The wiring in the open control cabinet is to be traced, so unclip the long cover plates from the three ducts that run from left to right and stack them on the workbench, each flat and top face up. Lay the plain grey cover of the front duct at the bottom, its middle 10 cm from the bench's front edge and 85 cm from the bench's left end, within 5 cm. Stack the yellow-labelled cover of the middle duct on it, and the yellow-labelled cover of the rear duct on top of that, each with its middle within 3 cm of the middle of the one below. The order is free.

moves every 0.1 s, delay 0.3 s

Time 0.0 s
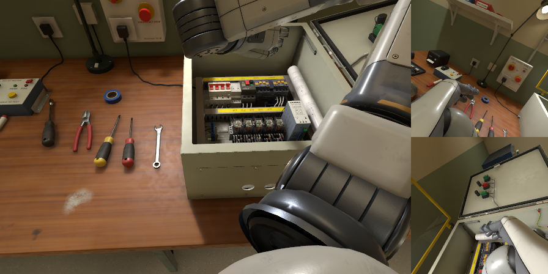C552 R521555367495545589600507502096t515488623i521606624m504606625r487607622l472604602e560516320 L416571280559542569571515431096t515512623i521394624m504394625r487393622l472396602e419588172

hold
R500497500 L500497500
R500490500e500491500 L500490500e500491500
R500482500e500482500 L500482500e500482500
R500478500e500478500 L500478500e500478500
R500477500e500478499 L500477500e499478500
R500480500e500479500 L500480500e500479500
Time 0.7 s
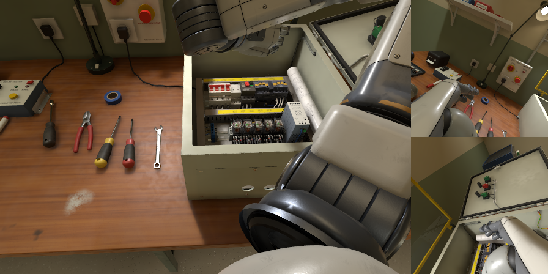C552 R524555363494544589600507503096t515488623i521606624m504606625r487607622l472604602e563518316 L420571276558542570571515431096t515512623i521394624m504394625r487393622l472396602e423591168

R500487500e499484502 L500487500e502484499
hold
hold
hold
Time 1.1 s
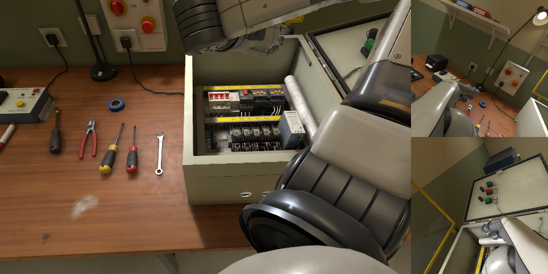C552 R526550365495545589600507502096t515488623i521606624m504606625r487607622l472604602e564512317 L420565279559542569570515431096t515512623i521394624m504394625r487393622l472396602e422585171

hold
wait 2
R500499501
R500498504501499499500
R502498507
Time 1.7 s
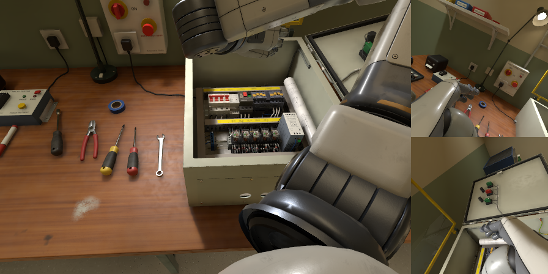C552 R522556366494545589600507503096t515488623i521606624m504606625r487607622l472604602e560517319 L417572279559542569571515431096t515512623i521394624m504394625r487393622l472396602e421589171

R508501507499502501500
R516507505497507504500
R522512504495511505500e511510498
R526516503493514507500e512509497
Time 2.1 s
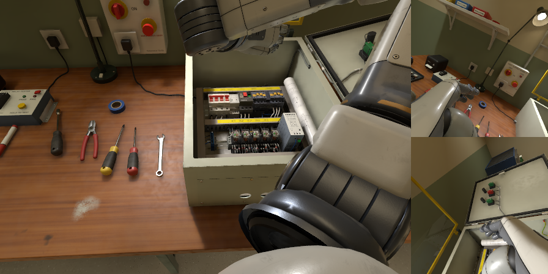C552 R523555368494544590600507503096t515488623i521606624m504606625r487607622l472604602e561517319 L417572279559542569571515431096t515512623i521394624m504394625r487393622l472396602e421589171

R528519502492515508500e513510496
R528523500491516509500
R528528498489518510500
R526531496488518511500
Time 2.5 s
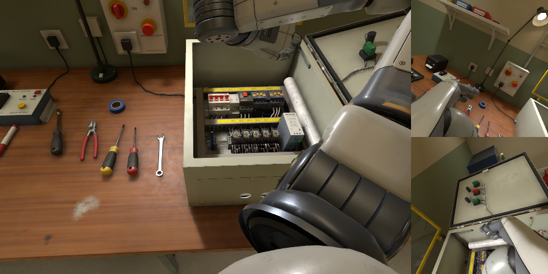C552 R533561369505552585598516485096t515488623i521606624m504606625r487607622l472604602e566521318 L417572279559542569571515431096t515512623i521394624m504394625r487393622l472396602e421589171

R522533494487518512500e511520499
R519537491486518513500e510524500
R513539489486518513500e506523502
R507539488485517512500e503524504
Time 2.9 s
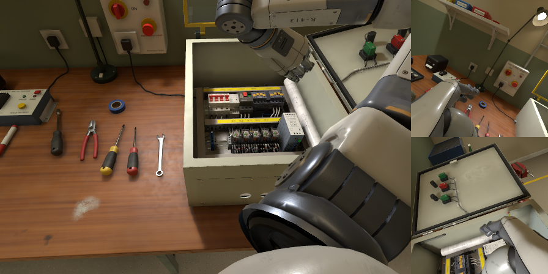C552 R545574368516567573587526458096t515488623i521606624m504606625r487607622l472604602e571527316 L417572279559542569571515431096t515512623i521394624m504394625r487393622l472396602e421589171

R501539487484516512500e501524505
R495537487485515512500e499524506
R490535487485515511500e496522507
R486531488486514510500e492518510
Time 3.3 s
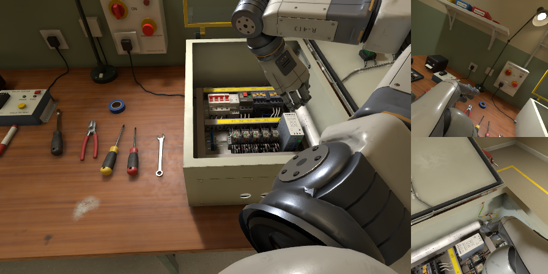C552 R550590363518582554569529434096t515488623i521606624m504606625r487607622l472604602e574537317 L417572279559542569571515431096t515512623i521394624m504394625r487393622l472396602e421589171

R482527489486512509500e490517509
R480522491488511508500e488516509
R479518493489510507500e487514510
R478514495490509506500e485507511 Le501498499
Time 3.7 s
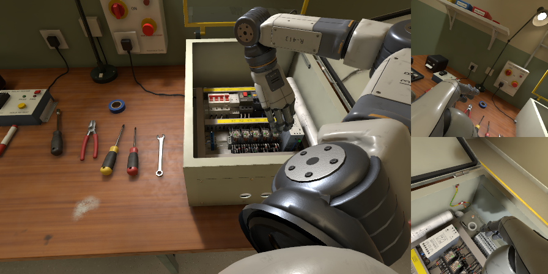C552 R544607356510596527545520413096t515488623i521606624m504606625r487607622l472604602e572547320 L417572279559542569571515431096t515512623i521394624m504394625r487393622l472396602e421589171

R478510497491509505500e485503512
R477506500492510504500e483501512
R478503502493509503500e482501511
R482500504496507502500e485499509
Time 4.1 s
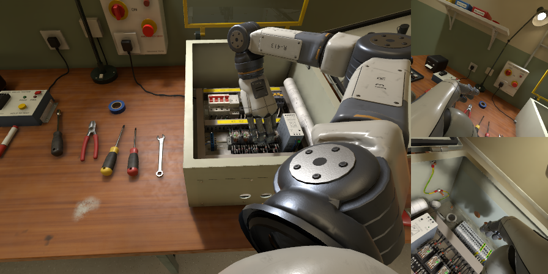C552 R535615353504599511531509405096t515488623i521606624m504606625r487607622l472604602e567553324 L417572279559542569571515431096t515512623i521394624m504394625r487393622l472396602e421589170

R485498505497507501500e486496508
R486495506498507500500e487493507
R488494507499506500500e488492507
R491494507500505500500e491494504
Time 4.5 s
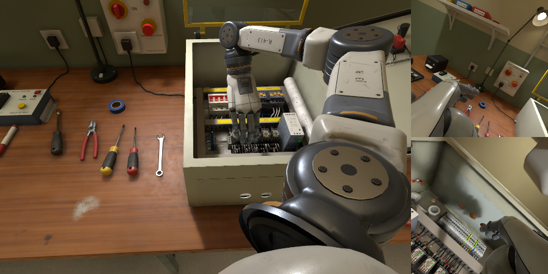C552 R526615353500600501518501402096t515488623i521606624m504606625r487607622l472604602e559553329 L417572279559542569571515431096t515512623i521394624m504394625r487393622l472396602e420589171

R492494507500504500500e492495504
R494495506500504500500e494496503
R495495505501503500500e496496502
R497496504501502500500e497495501 Le500499500
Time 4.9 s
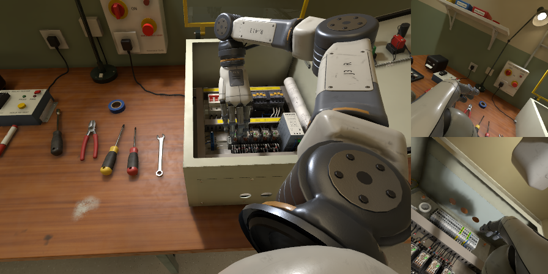C552 R521613356500600499509499400096t515488623i521606624m504606625r487607622l472604602e554550332 L417572279559542569571515431096t515512623i521394624m504394625r487393622l472396602e420589171

R498498502
R499499501
hold
hold
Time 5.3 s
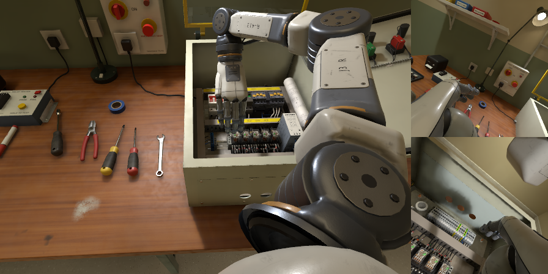C552 R519611358500600500505500400096t515488623i521606624m504606625r487607622l472604602e551548333 L417572279559542569571515431096t515512623i521394624m504394625r487393622l472396602e421589171

R500501499t500501500i500499500m500499500r500499500l500499500 L499501498
R499502498i500499500m500499500r500497500l500498501 L499503495500499500500
R498504497t500515504i500491503m500493501 L498506490500498500500
R497505495t500505501i500495501m500495500r500495500l500498501 L497508486500498500500
R496507494m500496499 L496510481500497500500
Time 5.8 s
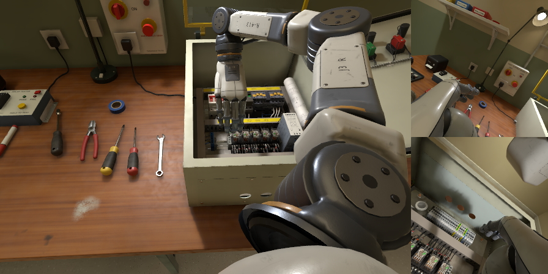C552 R519611358500600500505500400096t515489623i521605624m504606625r487606622l472603603e551548333 L417572278559542570571515431096t515512623i521394624m504394625r487393622l472396602e421589170

R496508493t500505501i500498500m500501500r500495500l500496502 L495513476500496500500
R495508493t500501500i500504499m500496500r500496500l500500501 L494516472500495500500
R495508493i500499498m500495500r500495500l500495503 L493517470500495500500e534508481
R495508493i500498498r500495500l500495503 L493517469500495500500e536510485
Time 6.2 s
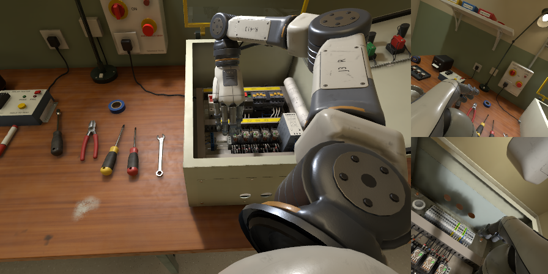C552 R518614356500600500505500400088t515495625i521596627m504600625r488601622l472601604e551549333 L415576272555542572574515435096t515512623i521394624m504394625r487393622l472396602e426589163

R496509493t500505499i500494498m500495500r500495500 L493518468500495500500e538510488
R496508493t500503499i500498499m500495500r500495500l500496501 L493518468500496500500
R495508493t500508499i500496500m500495500r500495500l500498501 L493518468499495500500
R495508493t500504500i500496500m500495500r500495500l500495502 L493518469499495500500
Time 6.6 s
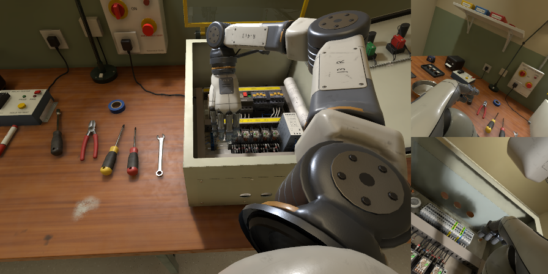C552 R516617353500600500505500400083t515496625i521593626m504596625r488594622l472595607e551549333 L412583259549541576579515441096t515512623i521394624m504394625r487393622l472396602e440591154

R495509493t500506500i500494500m500495500r500495500l501493502 L493518469500495500500
R496508493t500506500i500495500m500495500r500495500 L493518469500495500500
R496508493500500501500i500495500m500495500r500495500l500495500 L493518468500495500500
R496508493t500505500i500495500m500495500r500495500l500496500 L493518469500496499500
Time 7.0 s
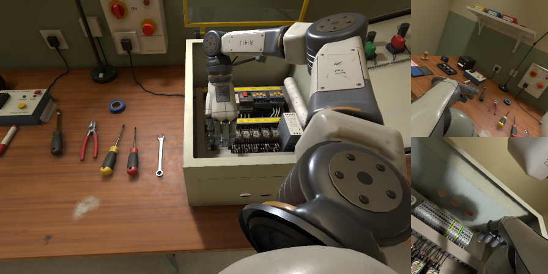C552 R513621350501600500505500400069t515504624i521587625m504589625r488588622l472591609e551550333 L409591245543542580584515447096t515512623i521394624m504394625r487393622l472396602e456594151

R495508493t500505500i500495500m500495500r500495500 L493517469500496499500
R495508493i500495500m500495500r500495500l500496500 L493517469500495500500
R495508493t500504500i500495500m500495500r500495500 L494518469500495500500
R496508494t500504500i500496500m500495500r500496500l500497500 L494518469500495500500
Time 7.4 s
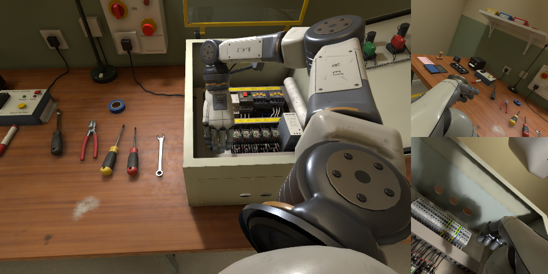C552 R513622346500600500505500400056t515511624i521581625m504583625r488582622l473583609e552548332 L407596230537541583587515454096t515512623i521394624m504394625r487393622l472396602e469593151

R496506495t500504500i500496500m500495500r500496500l500497500 L493517470499495500500
R498504496t500504500m500496500l500497500 L493516472499495500500
R499503497t500505500i500498500m500499500l500497500 L495514476500496500500
Rt501517497i500491499m500496499 L497507487
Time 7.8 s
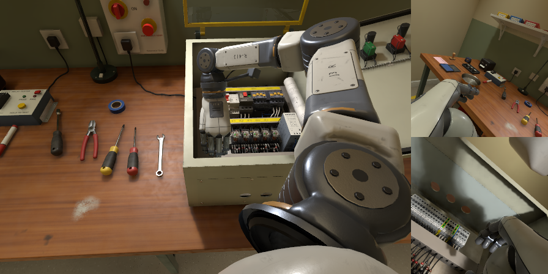C552 R510628344500600500505500400045t515516624i521575625m504576625r488576622l473579610e550552333 L402606218530541586591515461096t515512623i521394624m504394625r487393622l472396602e474596153

Rt500501500i501500500m500499500
Ri500502500 L500500500
L500500500
R500501500m500501500
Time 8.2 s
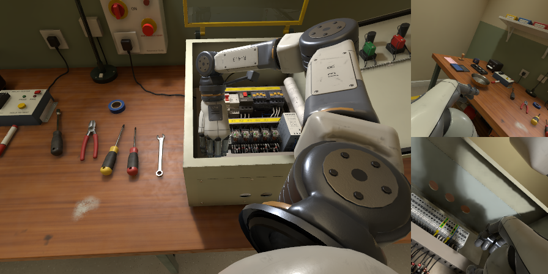C552 R509629343500600500505500400029t516527623i521569625m504572625r488574622l473576610e550552333 L400611209526541587593515465096t515512623i521394624m504394625r487393622l472396602e476597154

R500506500i500501500
R500512500
R500519500
R500524499
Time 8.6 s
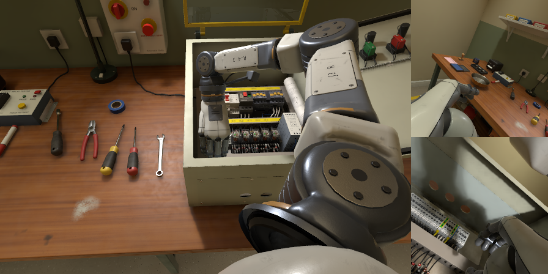C552 R509629343500600500505500400038t515520624i521573625m504573625r488574622l473576610e550553333 L400611209526542587592515465096t515512623i521394624m504394625r487393622l472396602e476597154

R500521499e491505502
R500516500e490503503
R500512500e493504502
R500510500
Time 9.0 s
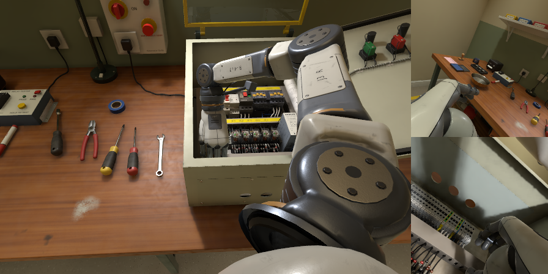C552 R509638343500600500505500400038t515520624i521573625m504573625r488574622l473576610e547555334 L400611209526542587592515465096t515512623i521394624m504394625r487393622l472396602e476597154

R500507500
R500505500
R500503500
hold
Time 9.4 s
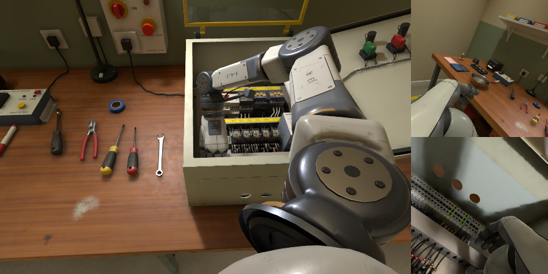C552 R509643343500600500505500400038t515520624i521573625m504573625r488574622l473576610e544557334 L400611209526542587592515465096t515512623i521394624m504394625r487393622l472396602e476597154

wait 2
Rt500505500i500496500m500495500r500495500l500496500
hold
Ri500496500m500495500r500495500l500496500
Rt500504500i500496500m500496500r500496500l500496500
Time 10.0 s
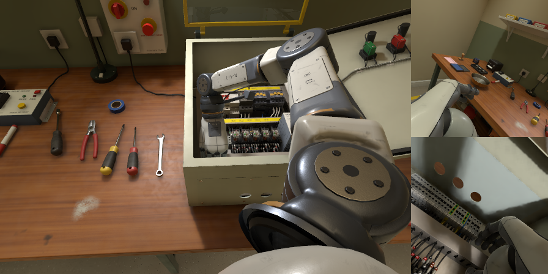C552 R509644343500600500504500400038t515520624i521573625m504573625r488574622l473576610e543557334 L400611209526542587592515465096t515512623i521394624m504394625r487393622l472396602e476597154

Rt500499500i500501500m499500500l500496500
Rt501512497i500495499m500498499r500496500l500495500
Rt503528490i500487496m500494497
Rt505542480i499477492m501488496r500497500l500497500
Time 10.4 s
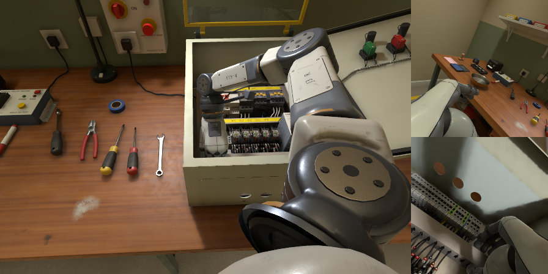C552 R509644343500600500504500400027t515525624i521568625m504567625r488567622l473570610e543557334 L400611209526542587592515465096t515512623i521394624m504394625r487393622l472396602e476597154

Rr500493498
Rt504536483i499481493l500498500
Rt505541478i500478492m500488496r501492497
Rt506543476i500477491m500488495
R500499498
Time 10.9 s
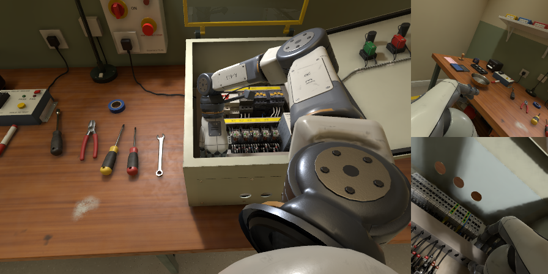C552 R509644343500600500504500400020t515530623i520565624m504565624r488565622l473566610e543557334 L400611209526542587592515465096t515512623i521394624m504394625r487393622l472396602e476597154

R500497498
R499494498
R499490498
R500487499
R500486500
R500489500
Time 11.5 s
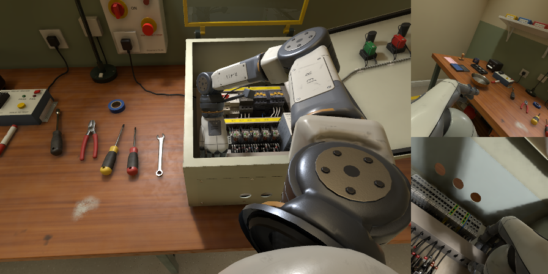C552 R509643343500600500505500400019t515530623i519564624m504564624r488564622l473564610e544557334 L400611209526542587592515465096t515512623i521394624m504394625r487393622l472396602e476597154

R500494500
hold
hold
hold
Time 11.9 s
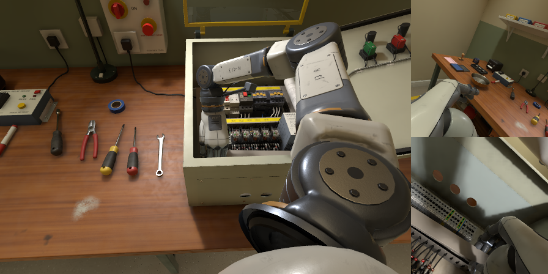C552 R509638343500600500505500400019t515530623i519564624m504564624r488564621l473564610e546555334 L400611209526542587592515465096t515512623i521394624m504394625r487393622l472396602e476597154

R499495500t504538481i501480492m500490496r500494498
R499489500t503531487i501485495m500492497r500495499
R500481500t502526490i501487496m500493498r500496499
R500473501t500523492i501488496m501494498r500498500
R500462501t499520493m501495498
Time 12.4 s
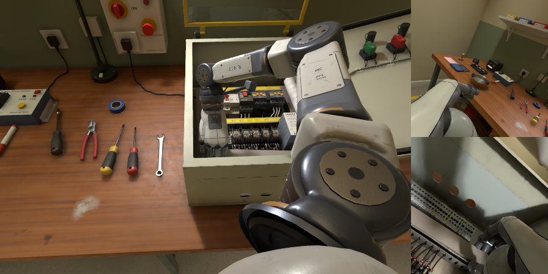C552 R509636343500600500505500400019t516531623i520565625m504564624r488563621l473564610e546554334 L400611209526542587592515465096t515512623i521394624m504394625r487393622l472396602e476597154

R500455501t499519494i500489497
R499451501t499518494i500490497m500496498r500497499
R499450501t499517495i500491498m500496499
R498451500
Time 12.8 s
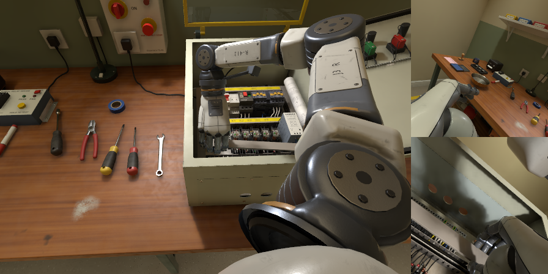C552 R509622343500600500505500400020t516530624i521565625m504565625r487564622l473564610e551551333 L400611209526542587592515465096t515512623i521394624m504394625r487393622l472396602e476597154

R498455498500499499500t499516495
R496463496500495499500r500498499
R494473495500492499500t498516495i499491497
R491482493499488500500t498515495e489491504
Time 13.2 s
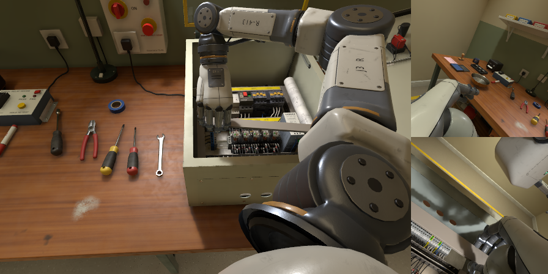C552 R509601343499600500506500400021t516530624i522565625m504565625r487563622l473564610e556547331 L400611209526542587592515465096t515512623i521394624m504394625r487393622l472396602e476597154

R489490490499485500500r501498500e488491504
R488496488500484500500
R488500488500483500500
R488501488499482500500
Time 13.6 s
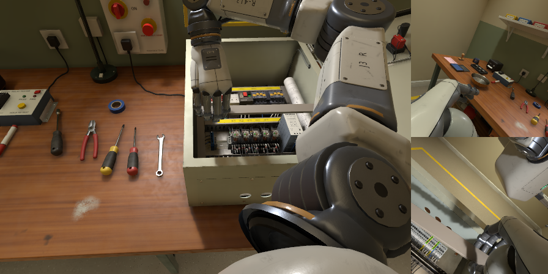C552 R506590340500600500520500402021t515529624i521565625m504565625r487564621l473564610e553543332 L400611209526542587592515465096t515512623i521394624m504394625r487393622l472396602e476597154

R488500488499482500500
R488500488500482500500
R488500488500482500500
R487500487499482500500e480492503
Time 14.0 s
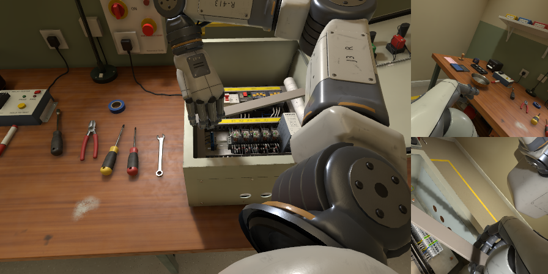C552 R501590335500600500545500411021t515529624i521565625m504565625r488564622l473564610e547541333 L400611209526542587592515465096t515512623i521394624m504394625r487393622l472396602e476597154

R487500487499482500500e480489502
R487500487500482500500e482485500
R488500488500482500500e480487500
R488499488500483500500e481489499
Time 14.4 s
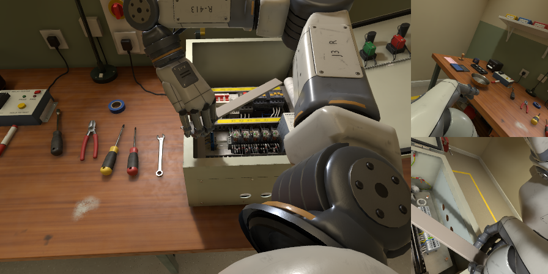C552 R496590329500600500567500426021t515529624i521565625m504565625r488564622l473564610e540539335 L400611209526542587592515465096t515512623i521394624m504394625r487393622l472396602e476597154

R488500488499482500500e481491499
R488500488499482500500e479488497
R488500487500482500500
R488500487500482500500e480489496
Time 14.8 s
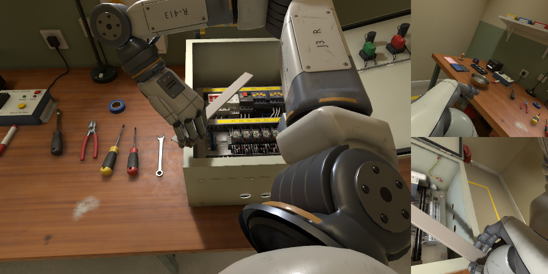C552 R490590324500600500585500447021t515529624i521565625m504565625r488564622l473564610e531534335 L400611209526542587592515465096t515512623i521394624m504394625r487393622l472396602e476597154

R488499488500482500500e479487494
R487500489500483501500e480490494
R486501489499482501500e481495495
R486501491499482500500e479493493
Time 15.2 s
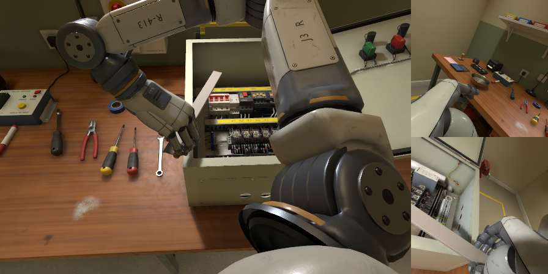C552 R485590318500600500596500472021t515529624i521565625m504565625r488564622l473564610e522529334 L400611209526542587592515465096t515512623i521394624m504394625r487393622l472396602e476597154

R485502493500482500500e479490491
R484503493500482500500e479492491
R485503494500482500500
R485504495500483500500
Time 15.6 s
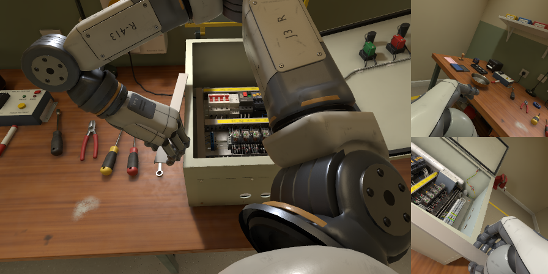C552 R479591314500600500600500499021t515529624i521565625m504565625r488564622l473564610e513525331 L400611209526542587592515465096t515512623i521394624m504394625r487393622l472396602e476597154

R484504494500482501500e482495490
R483503494500482501500e483490487
R484502494500482500500e484493489
R484503495500482500500e485499492
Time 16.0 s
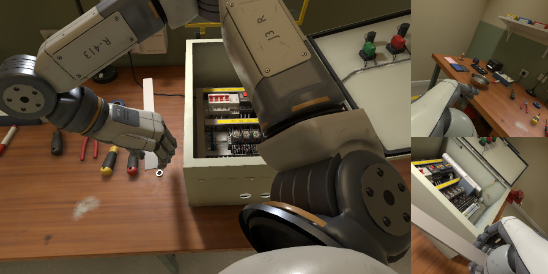C552 R473592311500600500597500526021t515529624i521565625m504565625r488564622l473564610e504524327 L400611209526542587592515465096t515512623i521394624m504394625r487393622l472396602e476597154

R484504495500482501500t500515496i500492498r500497499e487501493
R484504494500482500500
R485503494500482500500
R484503494500482501500
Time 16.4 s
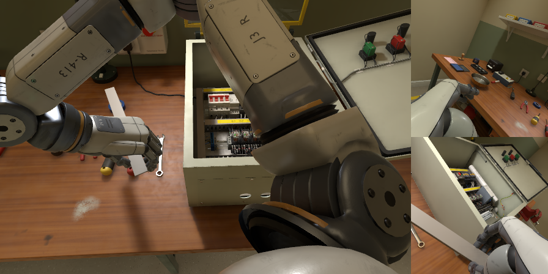C552 R465594309500600500586500551021t515529624i521565625m504565625r488564622l473564610e497521323 L400611209526542587592515465096t515512623i521394624m504394625r487393622l472396602e476597154

R484505494500482501500
R485509495500482500500
R487514496500482500500
R489521497500483500500
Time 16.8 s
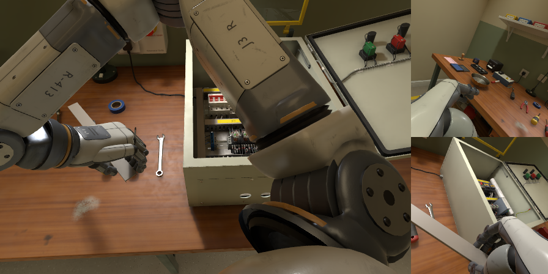C552 R459595307500600500569500573021t515529624i521565625m504565625r488564622l473564610e492522320 L400611209526542587592515465096t515512623i521394624m504394625r487393622l472396602e476597154

R491528497500483501500e492518502
R492535498500482501500e491522502
R493540499500482500500e491523501
R494542499500482500500e494533505
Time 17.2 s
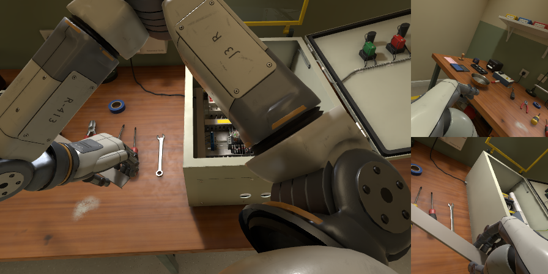C552 R454601305500600500550500587021t515529624i521565625m504565625r488564622l473564610e488525318 L400611209526542587592515465096t515512623i521394624m504394625r487393622l472396602e476597154

R494543499499482501500e500543509
R495542499499483501500e504546510
R495540499500484501500e505541506
R496534499501486501500e505533503
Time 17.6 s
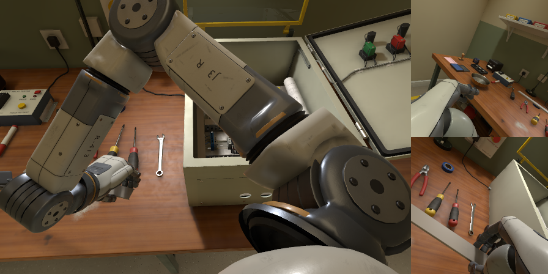C552 R450620305501600500521500598021t515529624i521565625m504565625r488564622l473564610e484537319 L400611209526542587592515465096t515512623i521394624m504394625r487393622l472396602e476597154

R497527500500489501500e504523501
R497518500500492501500
R498512500500496500500
R499505500500498500500t500515495r500499500
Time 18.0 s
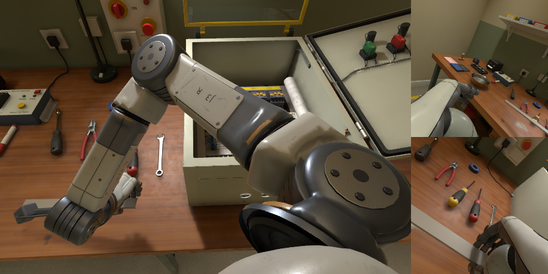C552 R448636305500600500498500600021t515529624i521565625m504565625r488564622l473564610e486554322 L400610209526542587592515465096t515512623i521394624m504394625r487393622l472396602e476597154

hold
hold
hold
R500505500
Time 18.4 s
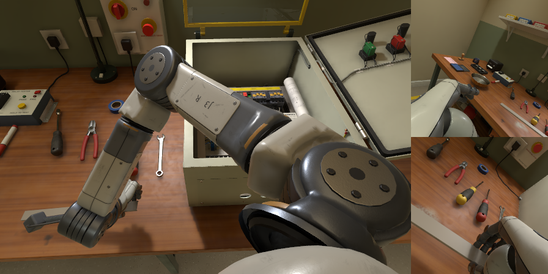C552 R447641305500600500492500600021t515529624i521565625m504565625r488564622l473564610e486558321 L400611209526542587592515465096t515512623i521394624m504394625r487393622l472396602e476597154

R500511500e503513500
R500519500e505522499
R501524500e504523497
R500522499500500501500e503520496
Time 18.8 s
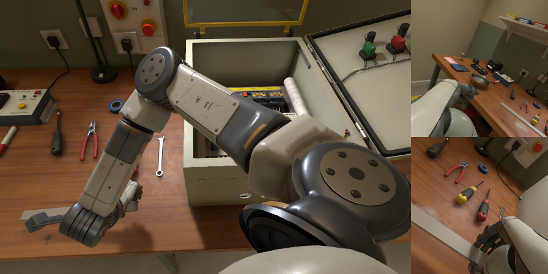C552 R447643305500600500492500600021t515530624i521565625m504565625r488565622l473564610e486558321 L400611209526542587592515465096t515512623i521394624m504394625r487393622l472396602e476597154

R500518499e505519497
R500513500e504515497
R501510500
R500506500
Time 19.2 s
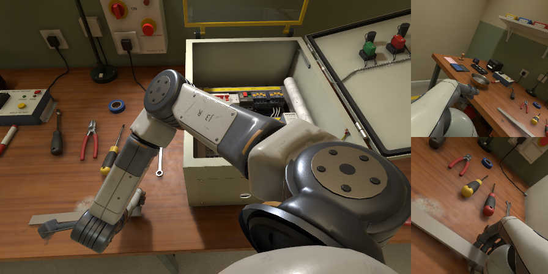C552 R447652305500600500492500600021t515530624i521565625m504565625r488565622l473564610e488567320 L400611209526542587592515465096t515512623i521394624m504394625r487393622l472396602e476597154

R500504500m500495498r500497499
R500502500
hold
hold
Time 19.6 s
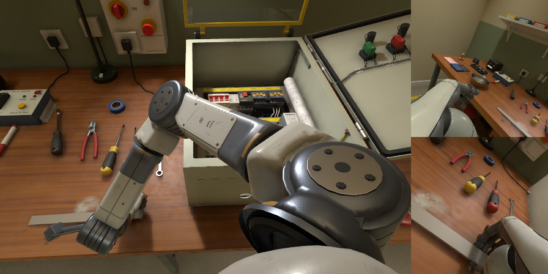C552 R447656305500600500492500600021t515530624i521565625m504565625r488565622l473564610e489572319 L400611209526542587592515465096t515512623i521394624m504394625r487393622l472396602e476597154

Rt500508498i500496499m500498499r500499500
R500500499t500501500i500501500m500500501r500501500
Rt500498500i500502500m500502500r500502500l500502500
Rt500496500i500504500m500504500r500504500l500505500
Rt500494500i500506500m500507500r500508500l500510500
Ri500507500l500509500
